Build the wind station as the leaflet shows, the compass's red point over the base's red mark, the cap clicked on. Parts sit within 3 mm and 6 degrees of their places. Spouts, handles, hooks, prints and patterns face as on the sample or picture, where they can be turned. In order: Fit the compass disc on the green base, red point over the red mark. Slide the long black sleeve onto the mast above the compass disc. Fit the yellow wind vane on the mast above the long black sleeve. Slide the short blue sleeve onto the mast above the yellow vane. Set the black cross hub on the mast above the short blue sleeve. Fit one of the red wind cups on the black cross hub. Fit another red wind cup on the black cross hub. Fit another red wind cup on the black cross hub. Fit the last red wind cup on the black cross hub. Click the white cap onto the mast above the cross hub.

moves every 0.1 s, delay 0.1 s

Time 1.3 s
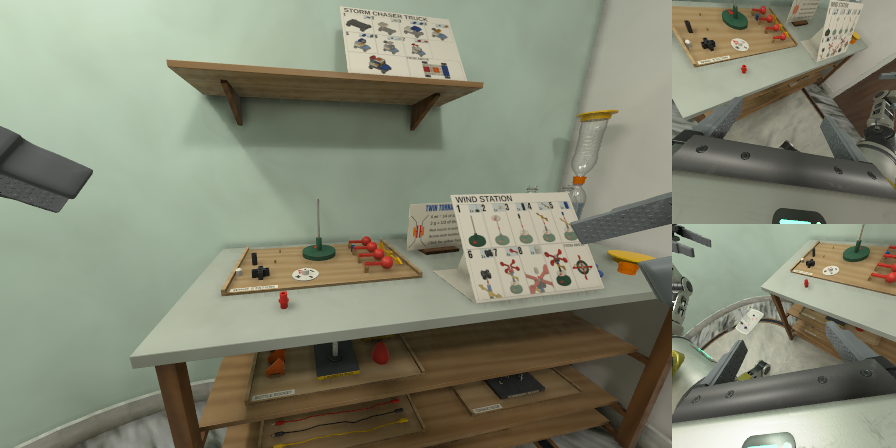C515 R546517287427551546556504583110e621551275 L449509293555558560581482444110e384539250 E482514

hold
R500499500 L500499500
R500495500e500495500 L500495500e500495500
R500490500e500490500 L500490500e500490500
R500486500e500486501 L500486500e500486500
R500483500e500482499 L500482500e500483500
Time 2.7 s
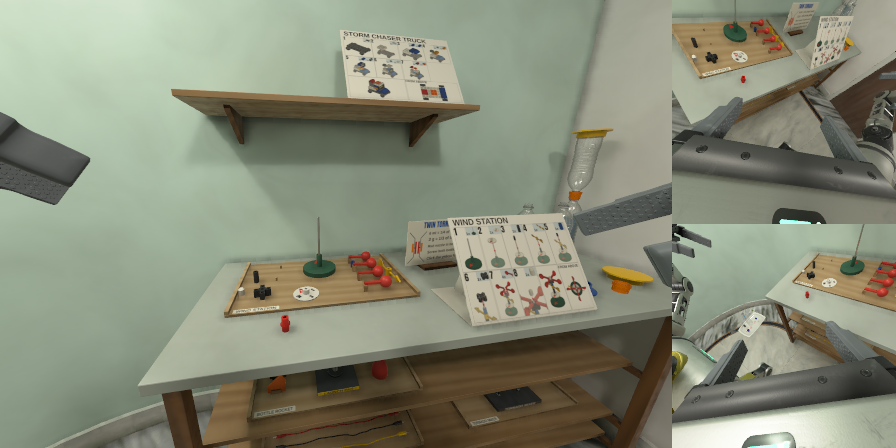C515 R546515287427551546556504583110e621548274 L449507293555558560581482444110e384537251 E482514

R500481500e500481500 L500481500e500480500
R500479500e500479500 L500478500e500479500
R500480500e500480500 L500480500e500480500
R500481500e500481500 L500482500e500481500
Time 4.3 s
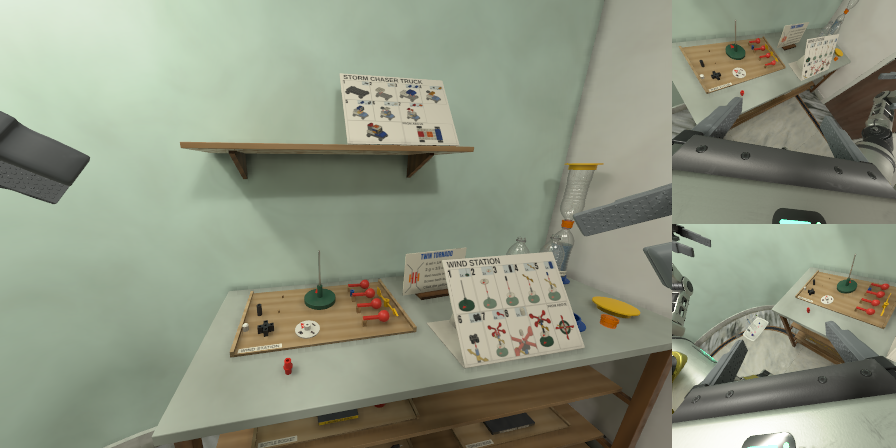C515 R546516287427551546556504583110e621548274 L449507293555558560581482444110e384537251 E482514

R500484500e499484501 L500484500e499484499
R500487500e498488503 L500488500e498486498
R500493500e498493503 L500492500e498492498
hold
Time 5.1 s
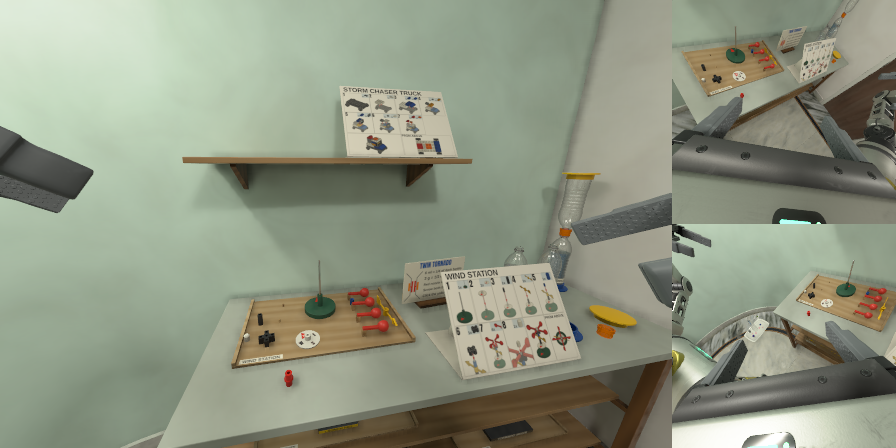C515 R546518287427551546556504583110e621551275 L449509293555558560581482444110e383539250 E482514

B500500499
B500500489
B500500472
B500500460
B500500460
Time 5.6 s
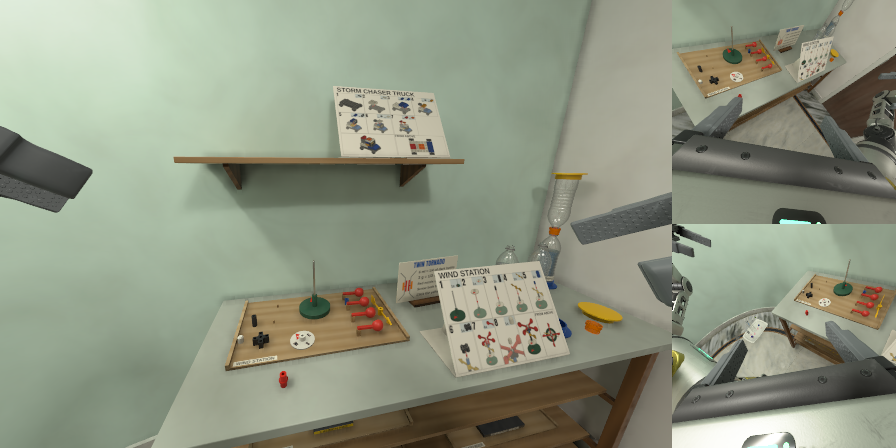C515 R546518287427551546556504583110e622551273 L449509293555558560581482444110e384539253 E482514

L501500500 B500500472
B502500489
L499500500 B508500500
B518500502
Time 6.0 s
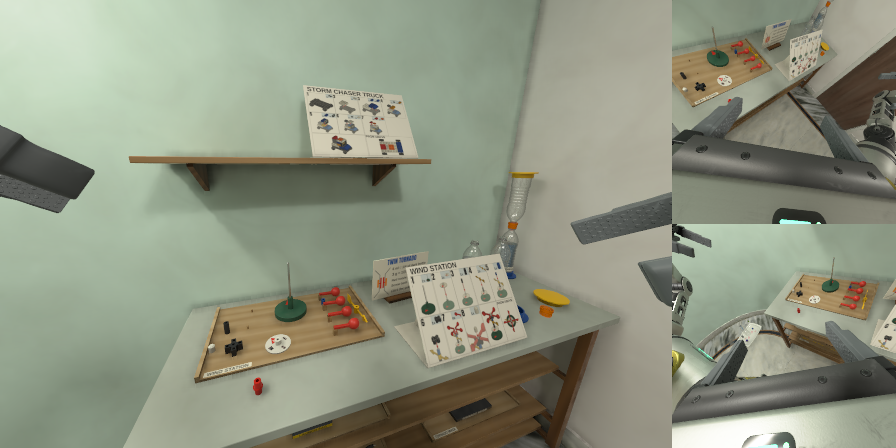C515 R546517287427551547556504583110e620551276 L449509293555558560581482444110e383539251 E482514

B529500501
B540500500
B548500500
B555500500
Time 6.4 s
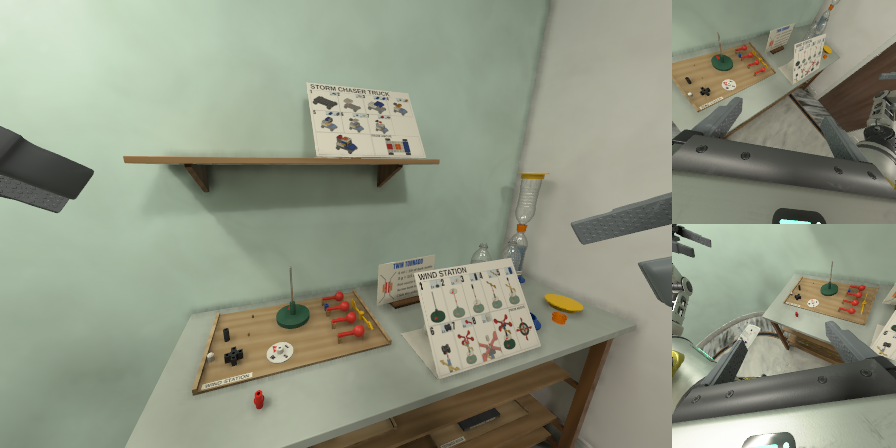C515 R546517287427551547556504583110e620551278 L449509293555558561581482444110e382540254 E482514

B560500500
B564500500
B565500500
B565500500
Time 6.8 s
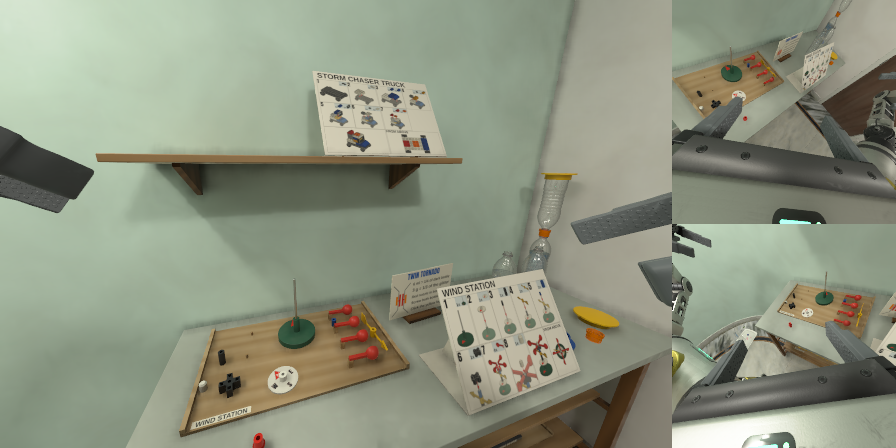C515 R546517287427551547556504583110e620551279 L449509293555558560581482444110e382539254 E482514

B563500500
B560500500
B554500500
B547500500
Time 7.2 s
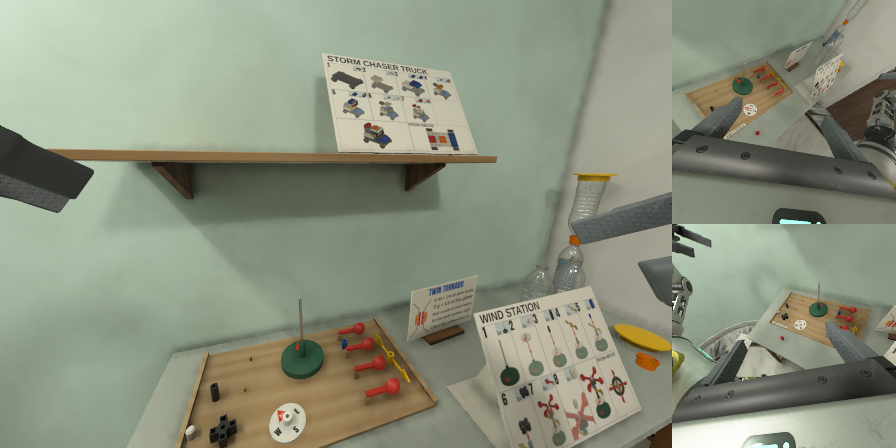C515 R546518287427551546556504583110e620551277 L449509293555558560581482444110e383539253 E482514

L500499498 B539500500
B529500500
B519500500
B509500500
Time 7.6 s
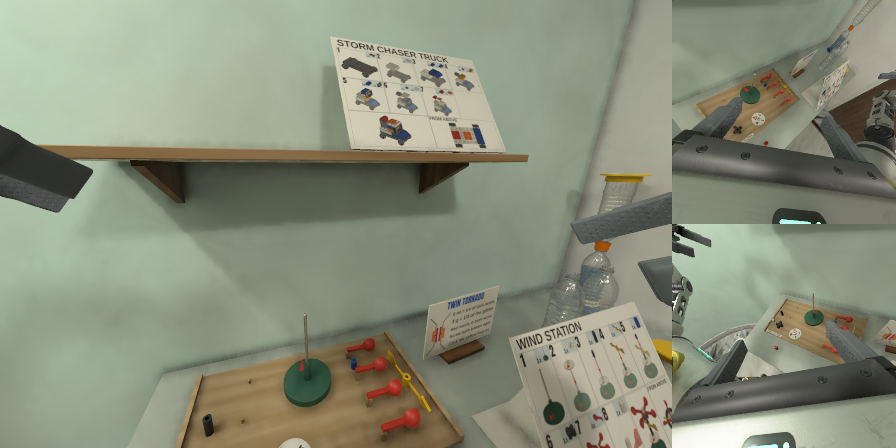C515 R546518287427551546556504583110e621551275 L449509293555558560581481444110e383539251 E482514

hold
hold
hold
hold
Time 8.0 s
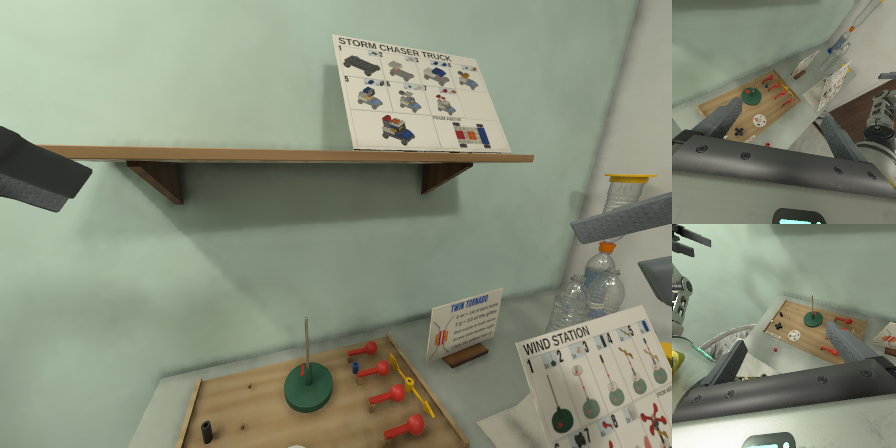C515 R546517287427551546556504583110e621551275 L449509293555558560581482444110e383539251 E482514

hold
hold
E500501
E496515
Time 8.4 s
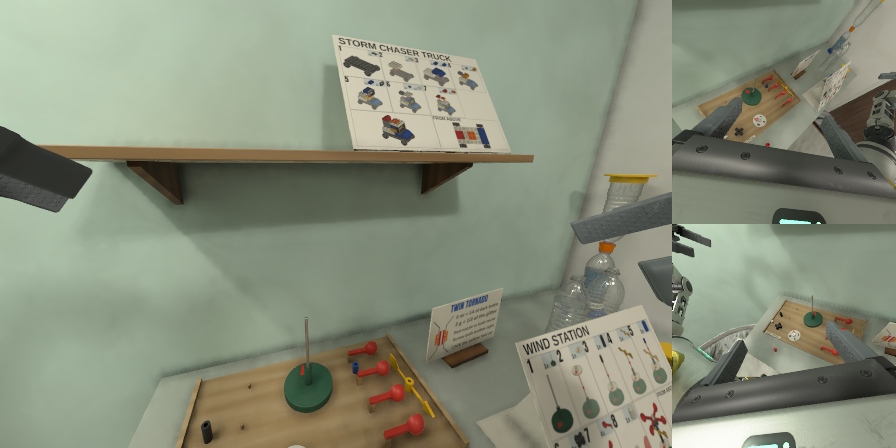C515 R546517287427551547556504583110e621551275 L449509293555558560581482444110e383539250 E482514

E489542
E481573
E476593
E476592
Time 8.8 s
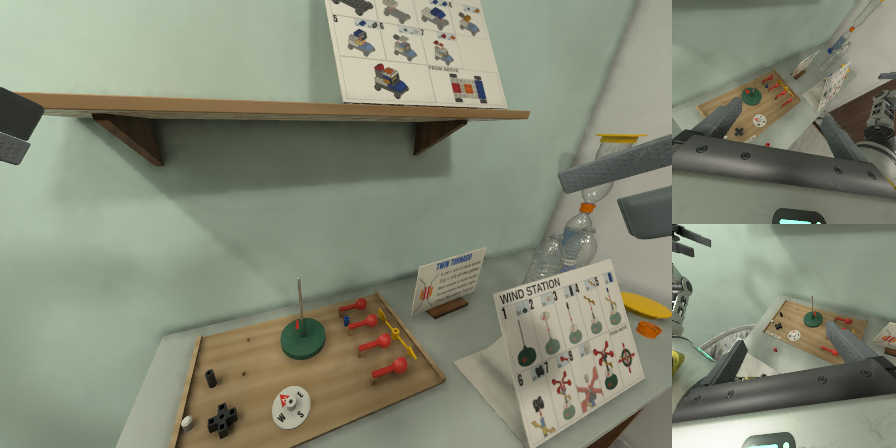C529 R542511289425551542550504586110e617545283 L444503290551558564584482450110e382533242 E478529

E481570
hold
hold
hold
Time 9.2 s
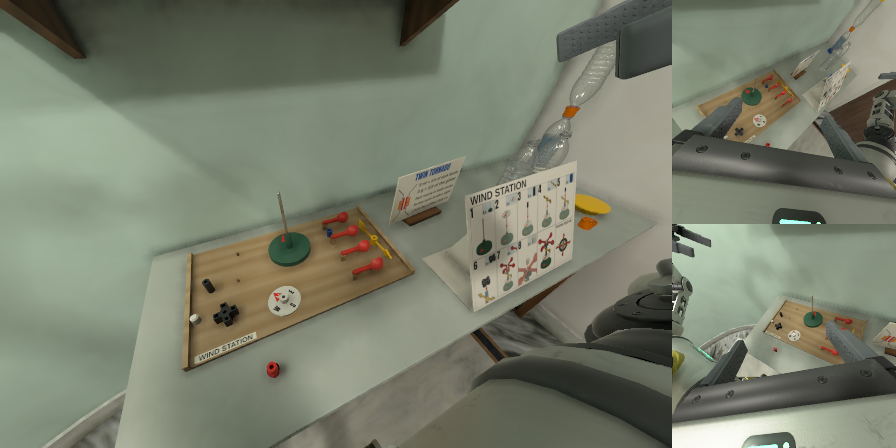C543 R538506293422551537545504589110e613539291 L440497287546558567587482455110e381528236 E474543

hold
hold
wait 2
R499508505500499500460 L499506502500500500460
R497518511500498499460 L498513504500500501460
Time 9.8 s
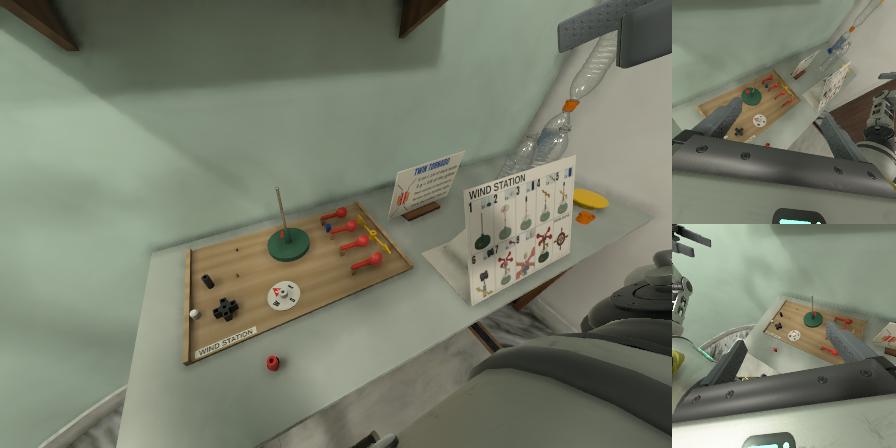C543 R537507294422551536544504590102e613541292 L440498287546558567588482455090e381529236 E474543

R495529518500496498460 L496521507500500502460
R494536523499495498467 L495529510500500502465
R493541526499495498500 L494534511500500502500
R492542526500495497500e481548498 L494536512500500502500
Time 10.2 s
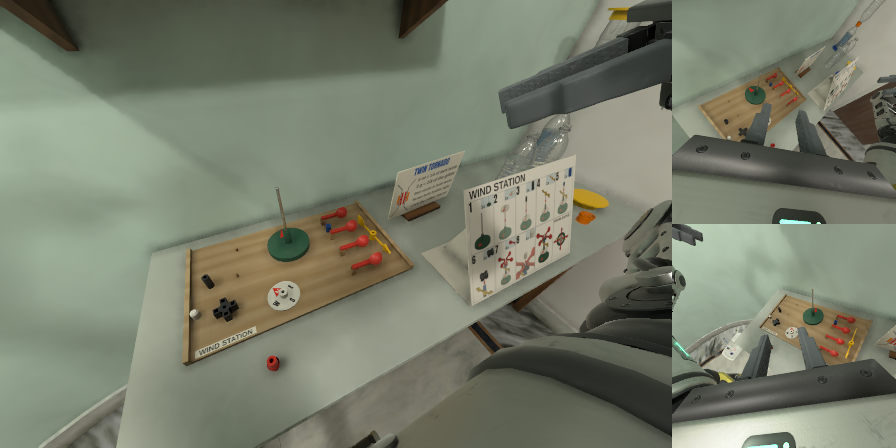C543 R535522303421553530538504593039e605559296 L438510291545559567588484455035e380537232 E474543

R491543525500495497500e487543486 L494536512501500502500
R490543524500496498500e488539481 L494537511501500503500
R487543521500496498500e492532477 L494537512500499503500
R484544519500496497500e496524475 L494537512500499502500
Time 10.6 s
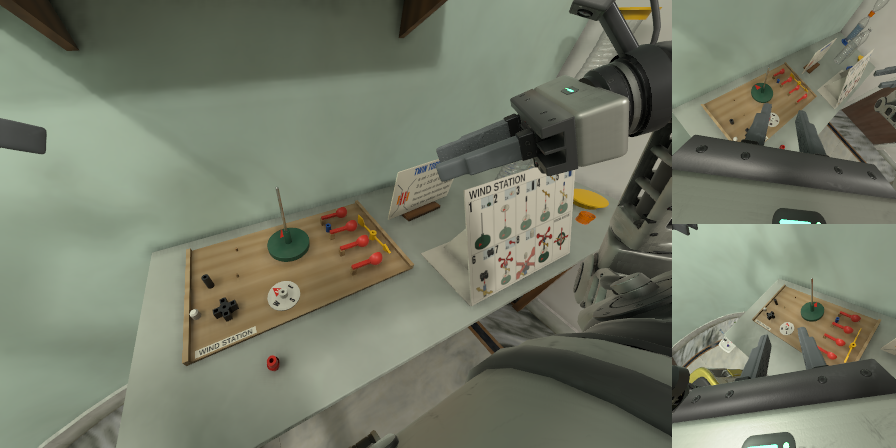C543 R530541314421556524531503595039e600577288 L436526297542560568589488455035e379548227 E474543

R481544517500496497500e495521478 L493536512500500502500
R478543514500496498500e492519482 L493536512500500503500
R476542512500496498500e491518486 L494537512500500503500
R474541509500497498500e491515488 L494537512500500502500
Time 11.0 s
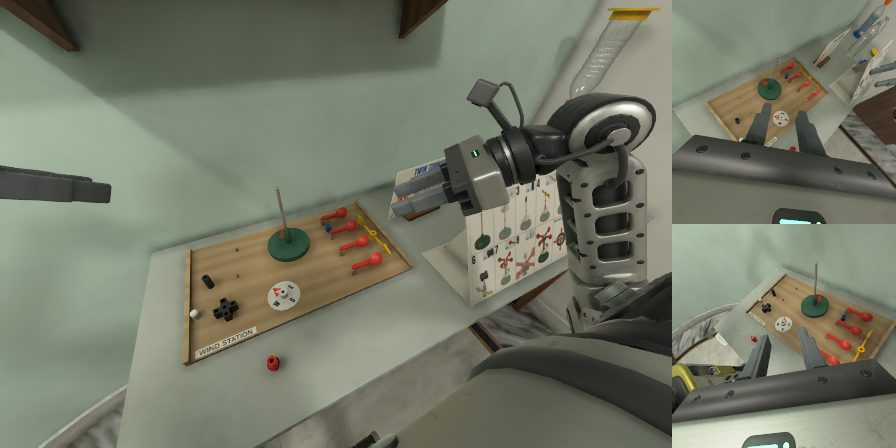C543 R520561320421559518524502597039e597586280 L433543302540562568589491455035e380557221 E474543

R471540506500497499500e491513490 L494537512501500502500
R469540504501497499500 L494537512501499503500
R468540503501498499500 L494537512500499503500
R468539503500498499500 L494536512500500502500
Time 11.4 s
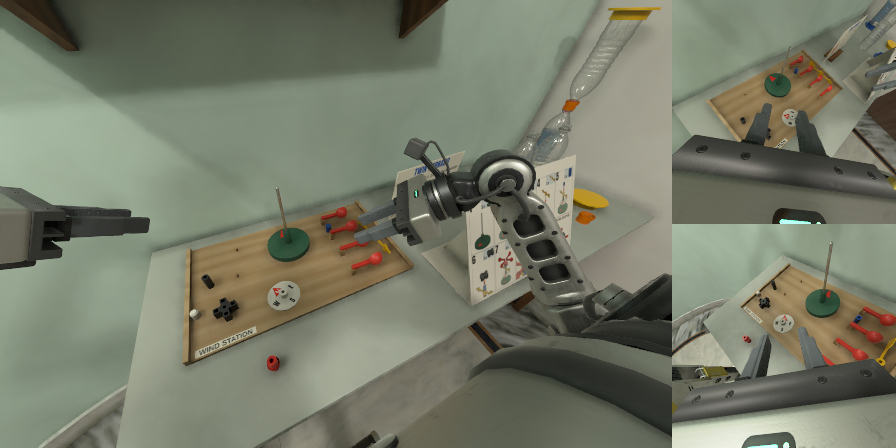C543 R507579322421560515520501598039e592591276 L430560307537563568590495456035e382564216 E474543

R468538502500497498500 L494536512500500502500
R468538502500497498500 L494536512500500503500
R468539503500498499500e478514498 L494533511
R468539503500498499500e476514497 L495529509501499502500
